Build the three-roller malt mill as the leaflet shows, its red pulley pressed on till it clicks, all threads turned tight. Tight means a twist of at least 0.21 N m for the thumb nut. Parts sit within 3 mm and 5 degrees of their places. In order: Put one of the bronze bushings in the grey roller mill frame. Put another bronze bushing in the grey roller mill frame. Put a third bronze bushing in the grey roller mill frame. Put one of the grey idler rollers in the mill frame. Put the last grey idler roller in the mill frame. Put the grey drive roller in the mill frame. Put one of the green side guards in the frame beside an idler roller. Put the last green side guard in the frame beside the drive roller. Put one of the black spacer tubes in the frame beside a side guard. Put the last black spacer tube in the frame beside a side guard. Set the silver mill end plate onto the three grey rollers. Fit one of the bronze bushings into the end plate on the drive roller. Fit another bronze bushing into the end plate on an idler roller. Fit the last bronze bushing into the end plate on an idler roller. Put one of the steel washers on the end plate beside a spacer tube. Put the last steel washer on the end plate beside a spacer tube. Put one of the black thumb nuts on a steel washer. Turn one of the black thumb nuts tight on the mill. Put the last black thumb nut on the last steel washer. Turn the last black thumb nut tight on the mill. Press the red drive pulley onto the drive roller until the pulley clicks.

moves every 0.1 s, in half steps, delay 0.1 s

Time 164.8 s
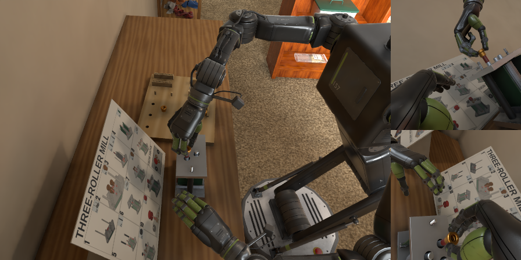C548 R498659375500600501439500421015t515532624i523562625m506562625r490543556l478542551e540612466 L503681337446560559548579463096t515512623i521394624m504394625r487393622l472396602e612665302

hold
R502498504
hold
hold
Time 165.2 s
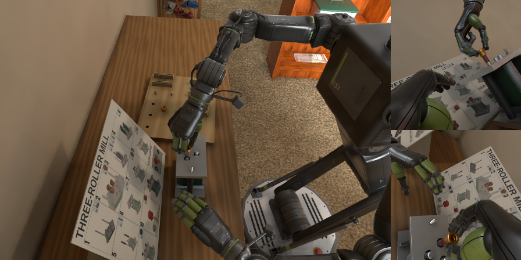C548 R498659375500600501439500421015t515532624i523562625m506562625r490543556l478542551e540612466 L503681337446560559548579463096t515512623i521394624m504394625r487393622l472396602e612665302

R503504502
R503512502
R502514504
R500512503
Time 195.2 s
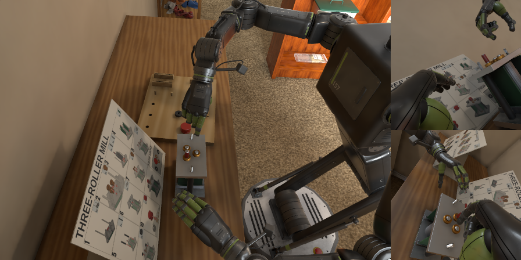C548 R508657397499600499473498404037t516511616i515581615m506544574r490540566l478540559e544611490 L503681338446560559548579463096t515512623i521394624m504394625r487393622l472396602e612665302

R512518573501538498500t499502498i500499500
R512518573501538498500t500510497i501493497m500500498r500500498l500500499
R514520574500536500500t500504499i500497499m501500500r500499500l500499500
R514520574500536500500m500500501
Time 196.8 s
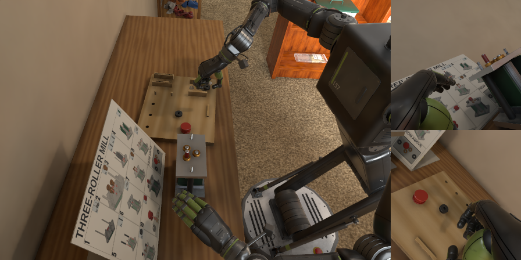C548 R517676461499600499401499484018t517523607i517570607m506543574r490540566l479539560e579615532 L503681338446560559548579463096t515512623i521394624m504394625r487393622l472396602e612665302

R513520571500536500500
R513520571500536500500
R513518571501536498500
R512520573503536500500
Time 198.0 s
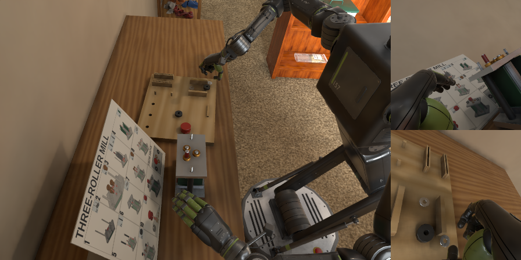C548 R523696503500600500417500555018t517523607i517570607m506543574r490540566l479539560e594617539 L503681338446560559548579463096t515512623i521394624m504394625r487393622l472396602e612665302

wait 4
R501498498
hold
R501498498
hold
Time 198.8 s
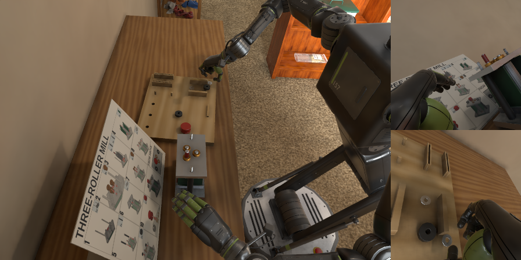C548 R523697503500600501417500555018t517523607i517570607m506543574r490540566l479539560e594617539 L503681338446560559548579463096t515512623i521394624m504394625r487393622l472396602e612665302

hold
R503514500
R503530500
R501530498e482504494
R501520498500502500500
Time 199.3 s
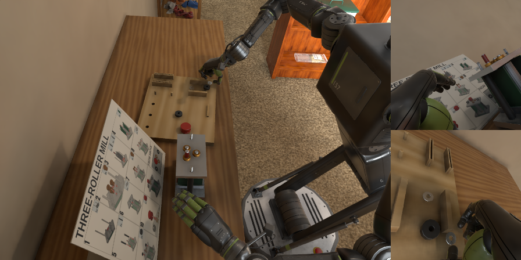C548 R523701503501600501417500555018t517523607i517570607m506543574r490540566l479539560e593618538 L503681338446560559548579463096t515512623i521394624m504394625r487393622l472396602e612665302

R501510498
hold
hold
R503500500t501505500i501496501
hold
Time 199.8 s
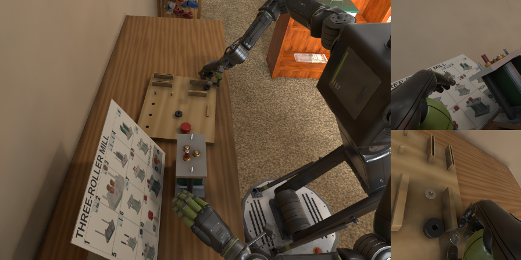C548 R523703503500600501417500556018t517524606i517570607m506543574r490540566l479539560e591618538 L503681338446560559548579463096t515512623i521394624m504394625r487393622l472396602e612665302

Ri501496501
Ri500495500
Rt500501500i500495500
Rt500502500i500495500
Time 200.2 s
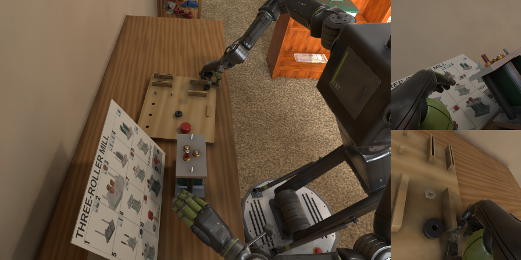C548 R523703503500600501417500556011t518528606i518565607m506543574r490540566l479539560e591618538 L503681338446560559548579463096t515512623i521394624m504394625r487393622l472396602e612665302

Rt500503500i500496500
Rt500503500i500496500
Rt500500499i500499500
Rt500502498i500497498m500500498r500500498l500500498
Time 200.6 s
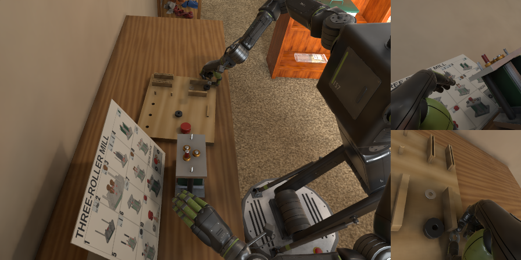C548 R523703503500600501417500556008t517530607i518562608m506543574r490540566l479539560e591618538 L503681338446560559548579463096t515512623i521394624m504394625r487393622l472396602e612665302

Rt500503498m500500497r500500497
Ri501496499m500500497l501500497
Rt500503499m500500497r500500497
Rm500500497r500500497l501501498
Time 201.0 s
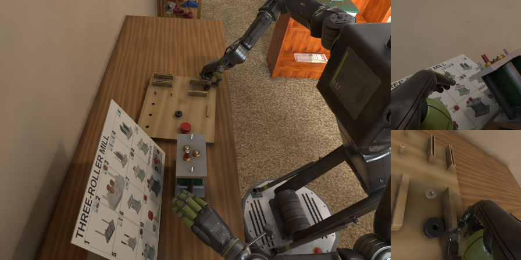C548 R523703503500600501417500556007t518530606i518562607m506543571r490540563l479539557e591618538 L503681338446560559548579463096t515512623i521394624m504394625r487393622l472396602e612665302

Rm500500497l500500498
R503498500m500500497r500500497l500500498
R503488500
R501474498m500500497r500501498l500501498
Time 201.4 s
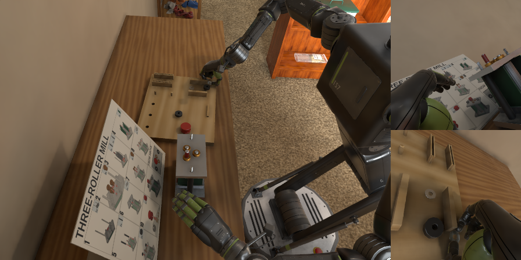C548 R523703503501600501417500556007t518530607i518562608m506544568r490540560l479540555e591618538 L503681338446560559549579463096t515512623i521394624m504394625r487393622l472396602e612665302

R501458498
R501446496500498500500
R495434474500492500500m500501499r500501499l500501499
R490430447500488500500
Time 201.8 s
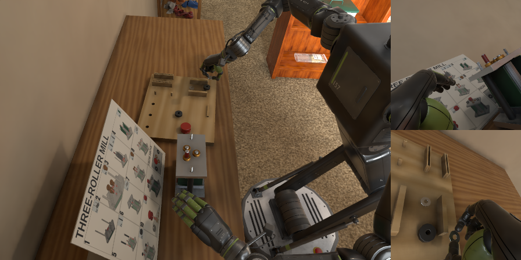C548 R523693502501600501416500555007t518530607i518562608m506544565r490541559l479541553e594616539 L503681338446560559548579463096t515512623i521394624m504394625r487393622l472396602e612665302

R486442423500482500500
R481456407500478500500
R480464401500476500500e432496470
R482466400500476500500e430498463
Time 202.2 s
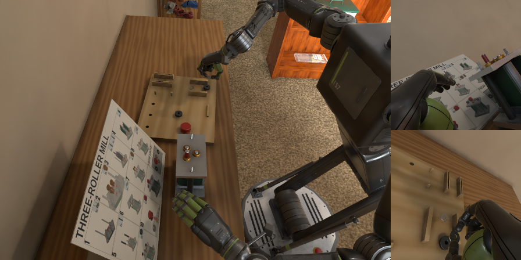C548 R519682484500600501409500542008t518530607i518562608m506545565r490542558l478541552e587616536 L503681338446560559549579463096t515512623i521394624m504394625r487393622l472396602e612665302

R482468400500476500500e429502458
R483472398498476499500e428496452
R482470400500476500500
R480470401500476500500
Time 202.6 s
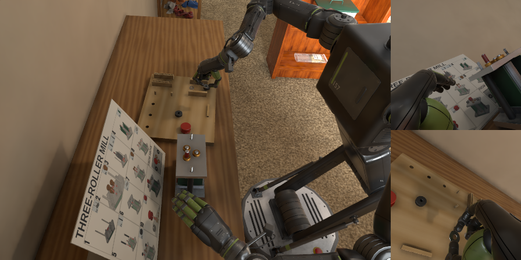C548 R515676462501600501403501525008t518530607i518562608m506545565r490542558l478541552e571615527 L503681338446560559548579463096t515512623i521394624m504394625r487393622l472396602e612665302

R482472400499476502500
R482470400499476502500
R482470400500476500500
R480470401500476500500e448484430
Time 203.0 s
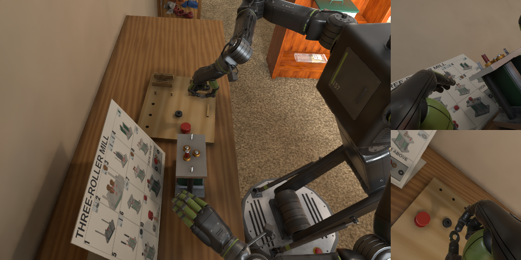C548 R510669440500600501400500506008t518530607i518562608m506545565r490542558l478541552e558615514 L503681338446560559548579463096t515512623i521394624m504394625r487393622l472396602e612665302

R480470401499476502500e454482429
R482470402497476500500e461484427
R483472401497476500500
R482476400499476502500i500495497
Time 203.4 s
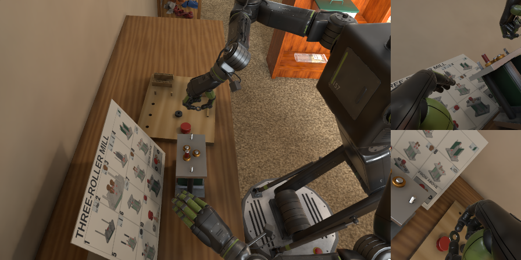C548 R506664418501600501401501488008t518530607i518562608m506545565r490542558l478541552e548611498 L503681337446560559549579463096t515512623i521394624m504394625r487393622l472396602e612665302

R480486401499476502500
R481496410499478502500
R490516441499484502500i501495498
R497530475
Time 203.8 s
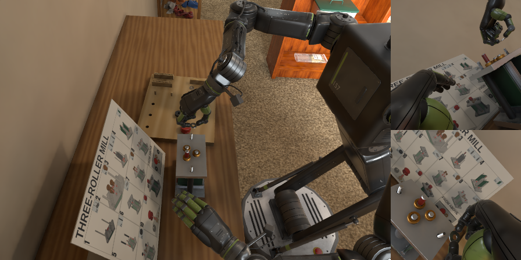C548 R502662396500600501404500471008t518530607i518562608m506545565r490542558l478541552e542611481 L503681337446560559549579463096t515512623i521394624m504394625r487393622l472396602e612665302

R500524497
Rt500501499i500496498
Ri500497498m500500502r499500501l500499501
Rl501499502
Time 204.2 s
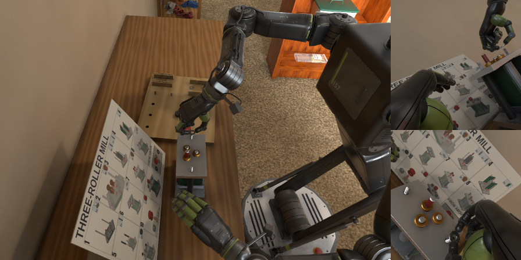C548 R501666395500600501405500470008t518530607i518562608m506545565r490542558l478541552e541614478 L503681338446560559548579463096t515512623i521394624m504394625r487393622l472396602e612665302

Rm500499503r500500502
hold
R502498504
hold
R502498504
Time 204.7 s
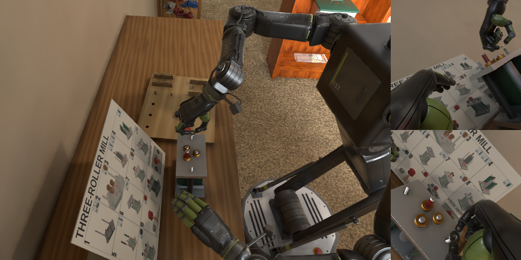C548 R501666395500600500405500470007t518530607i518562608m506544568r490542560l479540554e541614478 L503681337446560559548579463096t515512623i521394624m504394625r487393622l472396602e612665302

hold
hold
R500502503e500496500
R499506504
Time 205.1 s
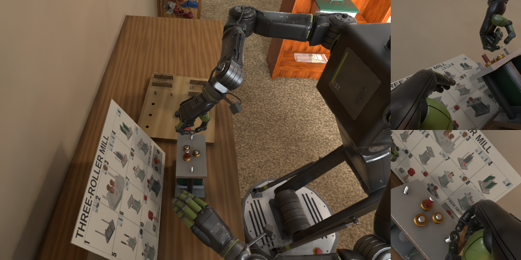C548 R501666395500600500405500470007t518530607i518562608m506544568r490542560l479540554e541614478 L503681337446560559548579463096t515512623i521394624m504394625r487393622l472396602e612665302

R499506504
R502506504
R502502504
R502500504
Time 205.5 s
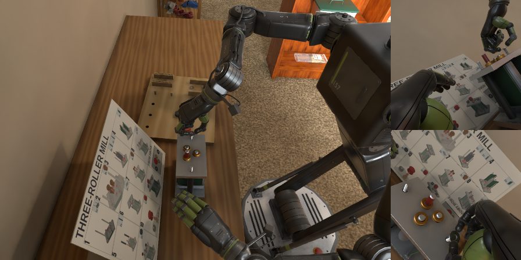C548 R501668395500600501405500470007t518530607i518562608m506544568r490542560l479540554e541614478 L503681337446560559548579463096t515512623i521394624m504394625r487393622l472396602e612665302

R502502504
R502504501
R502506501
R502504501
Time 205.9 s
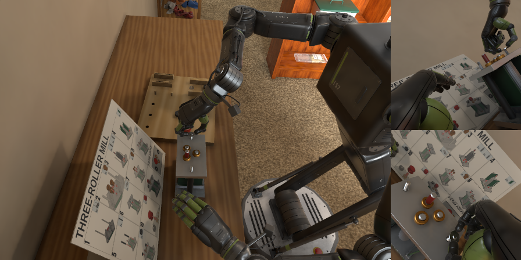C548 R501669395500600501405500470007t518530607i518562607m506544568r490542560l479540554e541614478 L503681337446560559548579463096t515512623i521394624m504394625r487393622l472396602e612665302

hold
hold
R503498502
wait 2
R502504501
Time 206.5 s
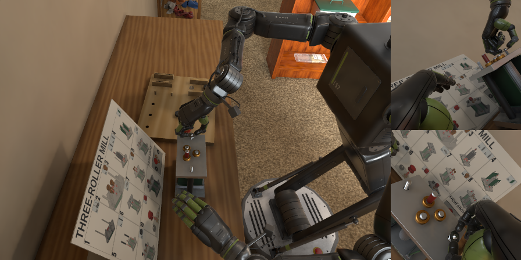C548 R501670395500600501405500470007t518530607i518562607m506544568r490542560l479540554e541615478 L503681337446560559548579463096t515512623i521394624m504394625r487393622l472396602e612665302

R502510501
R503512502
R503508502i501498499
R500504503t500500499i500499500
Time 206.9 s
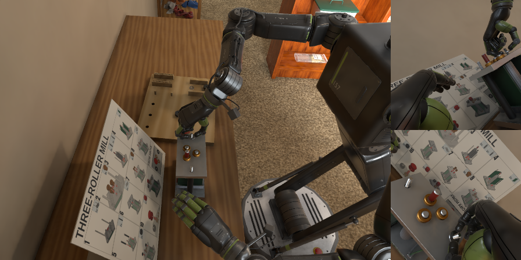C548 R501672395500600501405500470007t518530607i518562607m506544568r490542560l479540554e541616478 L503681337446560559548579463096t515512623i521394624m504394625r487393622l472396602e612665302

Rt500499500i500501500
R503498502t500496501i499503500
Rt499494501i499506500
Ri499506500m500500503r500500502l500500502
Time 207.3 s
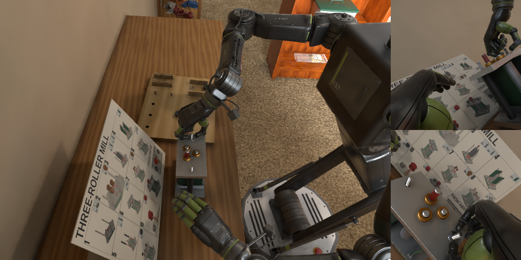C548 R501672395500600500405500470011t518528607i518564608m506544568r490542560l479540554e541617478 L503681337446560559548579463096t515512623i521394624m504394625r487393622l472396602e612665302

Rt499498499m500500505r500498503
Rt500500499m500500505r500498504
Rl500500502
Rm500500502r500500502
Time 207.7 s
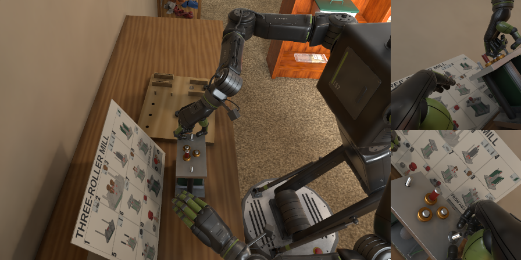C548 R501672395500600500405500470016t517525607i517569608m506543573r490540564l479540556e541617478 L503681337446560559548579463096t515512623i521394624m504394625r487393622l472396602e612665302

Rr500500502l500500502
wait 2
R502476501t500499500i500502500l500499501
R501454508
R504456541503508500500i500501500
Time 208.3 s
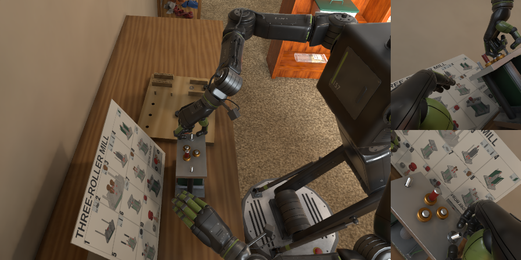C548 R501671395500600500405500470017t517525606i517569608m506543574r490540566l478540559e541616478 L503681337446560559548579463096t515512623i521394624m504394625r487393622l472396602e612665302

R505472575508518499500t500499500e508476545
R504494596508522499500e517484556
R503510604508522499500e519498558
R505522605510524497500e521504557
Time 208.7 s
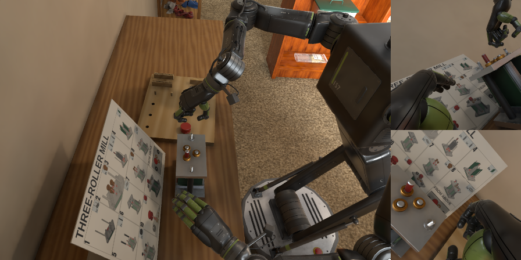C548 R501665409500600505402501480018t517523606i517570608m506543574r490540566l478539559e543611487 L503681337446560559548580463096t515512623i521394624m504394625r487393622l472396602e612665302

R504526602510524497500e522504553
R504528599510524497500
R504528599511524499500
R504526602510522500500
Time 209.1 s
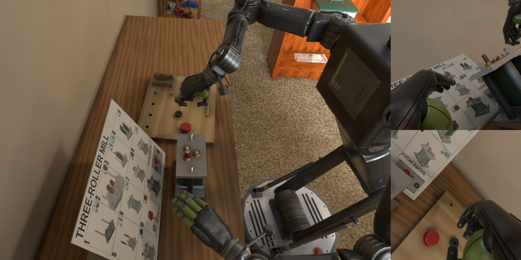C548 R502670432503599511400503499019t517523606i517570608m506543574r490540566l478539559e549612500 L503681337446560559548579463096t515512623i521394624m504394625r487393622l472396602e612665302

R504526602508522499500
R504526602510524497500e531504545
R503528601511524499500e529502538
R502526598510522500500e530506536
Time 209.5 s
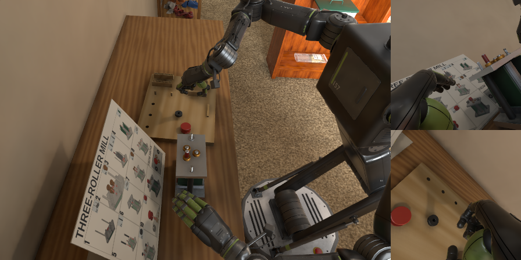C548 R502677455507598517401504517019t517523606i517570608m506543574r490540566l478539559e556615511 L503681338446560559548579463096t515512623i521394624m504394625r487393622l472396602e612665302

R504528599508522499500e531510535
R504530599508524499500e530508530
R504534599510524500500e526508525
R503540594510522500500e522512520
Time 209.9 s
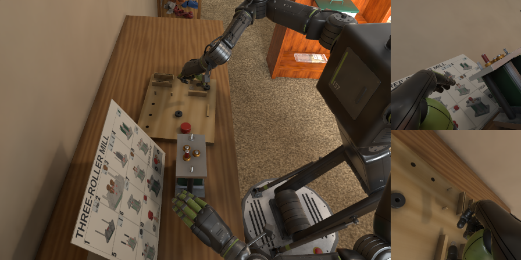C548 R503683477511597523406503534019t517523606i517570608m506543574r490540566l478539559e563616520 L503681338446560559548579463096t515512623i521394624m504394625r487393622l472396602e612665302

R505546582508518499500e516516512
R502546552506512499500e508512506
R501542521
R502524504
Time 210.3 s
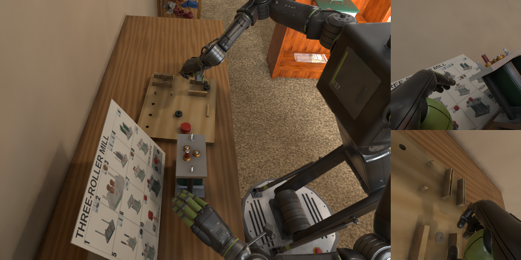C548 R503694494515595526412501547019t517523606i517570608m506543574r490540566l478539559e567619523 L503681338446560559548579463096t515512623i521394624m504394625r487393622l472396602e612665302

hold
hold
hold
hold
hold
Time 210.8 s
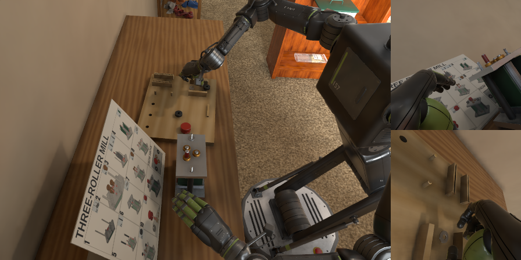C548 R503697495515595527412501547019t517523606i517570608m506543574r490540566l478539559e566620523 L503681338446560559548579463096t515512623i521394624m504394625r487393622l472396602e612665302

R500496497
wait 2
R503498500
hold
R503500500
R503514500
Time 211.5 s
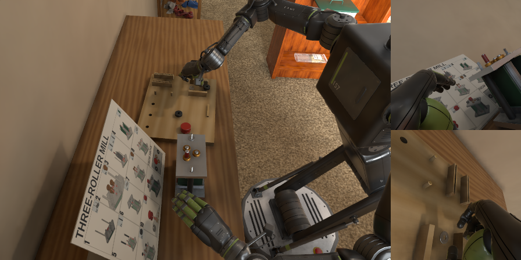C548 R503697494515595527412501547019t517523606i517570608m506543574r490540566l478539559e566620522 L503681338446560559548579463096t515512623i521394624m504394625r487393622l472396602e612665302

R502526501
R502528501
R503522500
R503510500
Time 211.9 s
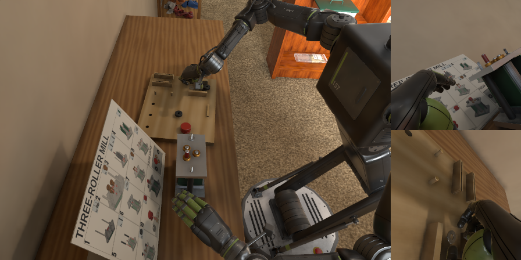C548 R503702494515595527412501547019t517523606i517570608m506543574r490540566l478539559e565622521 L503681338446560559549579463096t515512623i521394624m504394625r487393622l472396602e612665302

hold
Rt500505500i500496501
hold
Ri500496501
